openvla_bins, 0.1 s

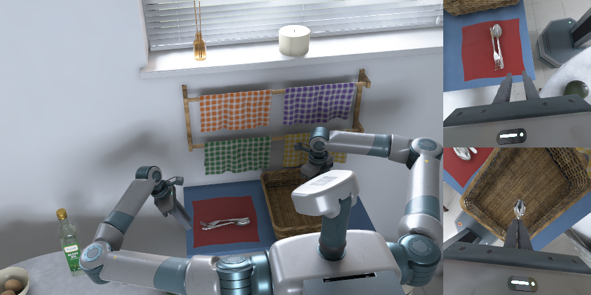R 348 183 1832, 4 81 58, 75 -41 52, 5. L -124 276 1793, 47 69 55, 10 58 -81, 29. Base. Camera 1364, -5 -81 -58

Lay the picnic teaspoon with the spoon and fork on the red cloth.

115 129 128 128 118 121 0 125 129 126 128 125 132 57 128 128 128
